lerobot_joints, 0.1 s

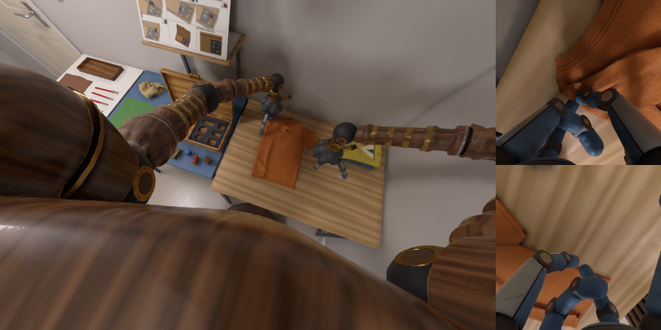R joints 47 87 -129 117 65 -61 -81, 520 -234 120, 0 -5 -100, -94 34 -2, 7, tips 0 -11 176, 140 0 161, 0 15 179, 26 0 113. L joints 16 59 -89 50 65 -71 120, 790 97 24, 0 -1 -100, -14 -99 1, 0, tips 0 7 177, -26 0 114, 0 -13 179, -140 0 160. Torso joints 494. Base. Head 18 69. Camera 92 16 932, 34 12 -93, 31 -95 0
{"right_j1.pos": 47.0, "right_j2.pos": 86.6, "right_j3.pos": -129.1, "right_j4.pos": 117.1, "right_j5.pos": 65.3, "right_j6.pos": -60.6, "right_j7.pos": -81.2, "right_grip.pos": 3, "right_thumb_x.pos": 0.0, "right_thumb_y.pos": -11.4, "right_thumb_z.pos": 176.5, "right_index_x.pos": 140.2, "right_index_y.pos": 0.0, "right_index_z.pos": 160.8, "right_middle_x.pos": 0.3, "right_middle_y.pos": 15.0, "right_middle_z.pos": 179.2, "right_ring_x.pos": 25.8, "right_ring_y.pos": 0.0, "right_ring_z.pos": 113.3, "left_j1.pos": 16.2, "left_j2.pos": 58.7, "left_j3.pos": -89.1, "left_j4.pos": 50.1, "left_j5.pos": 64.9, "left_j6.pos": -70.9, "left_j7.pos": 120.0, "left_grip.pos": 0, "left_thumb_x.pos": 0.0, "left_thumb_y.pos": 7.0, "left_thumb_z.pos": 176.5, "left_index_x.pos": -26.2, "left_index_y.pos": 0.0, "left_index_z.pos": 113.9, "left_middle_x.pos": 0.1, "left_middle_y.pos": -12.6, "left_middle_z.pos": 179.3, "left_ring_x.pos": -140.1, "left_ring_y.pos": 0.0, "left_ring_z.pos": 160.4, "t1.pos": 494.4, "forward.pos": 0.0, "left.pos": 0.0, "turn_left.pos": 0.0, "pan.pos": 18.3, "tilt.pos": 68.6}

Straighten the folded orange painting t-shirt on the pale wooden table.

{"right_j1.pos": 47.0, "right_j2.pos": 86.6, "right_j3.pos": -129.1, "right_j4.pos": 117.1, "right_j5.pos": 65.3, "right_j6.pos": -60.6, "right_j7.pos": -81.2, "right_grip.pos": 4, "right_thumb_x.pos": 0.0, "right_thumb_y.pos": -12.2, "right_thumb_z.pos": 177.1, "right_index_x.pos": 139.9, "right_index_y.pos": 0.0, "right_index_z.pos": 160.9, "right_middle_x.pos": 0.3, "right_middle_y.pos": 15.1, "right_middle_z.pos": 179.2, "right_ring_x.pos": 25.8, "right_ring_y.pos": 0.0, "right_ring_z.pos": 114.1, "left_j1.pos": 16.2, "left_j2.pos": 58.7, "left_j3.pos": -89.1, "left_j4.pos": 50.1, "left_j5.pos": 64.9, "left_j6.pos": -70.9, "left_j7.pos": 120.1, "left_grip.pos": 6, "left_thumb_x.pos": 0.0, "left_thumb_y.pos": 17.0, "left_thumb_z.pos": 178.5, "left_index_x.pos": -26.2, "left_index_y.pos": 0.0, "left_index_z.pos": 113.6, "left_middle_x.pos": 0.2, "left_middle_y.pos": -17.6, "left_middle_z.pos": 179.3, "left_ring_x.pos": -140.3, "left_ring_y.pos": 0.0, "left_ring_z.pos": 160.3, "t1.pos": 494.4, "forward.pos": 0.0, "left.pos": -0.1, "turn_left.pos": 0.0, "pan.pos": 18.3, "tilt.pos": 68.6}
